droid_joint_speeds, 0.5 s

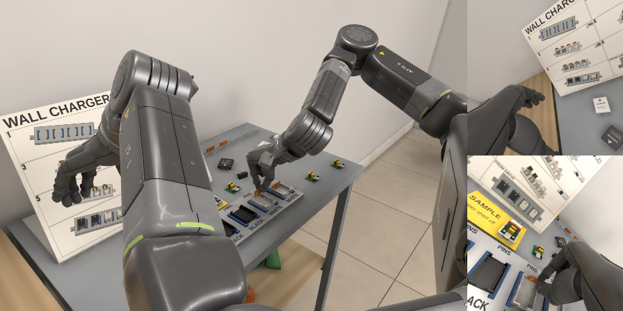R joints 121 28 -115 124 65 -90 116, 458 -127 55, 3 -13 -99, 93 -37 8, 0, tips 15 38 124, 17 51 125, 7 44 66, -10 41 60, -22 40 54. L joints 116 50 -85 97 77 -82 48, 567 239 208, 0 0 -100, -100 0 0, 96, tips 15 12 123, 21 -106 124, 4 -106 125, -13 -107 122, -28 -104 102. Torso joints 207. Base. Camera 232 551 525, 35 -80 -48, -91 -42 3

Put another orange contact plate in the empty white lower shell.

[-0.04, -0.01, -0.02, -0.01, -0.04, 0.01, 0.02, 1.00, 0.000, 0.000, 0.000, 0.000, 0.000, 0.000, 0.000, 0.000, 0.000, 0.000, 0.000, 0.000, 0.000, 0.000, 0.000, 0.00, 0.00, 0.00, 0.00, 0.00, 0.00, 0.00, 0.00, 0.000, 0.000, 0.000, 0.000, 0.000, 0.000, 0.000, 0.000, 0.000, 0.000, 0.000, 0.000, 0.000, 0.000, 0.000, 0.000, 0.000, 0.000, 0.000]
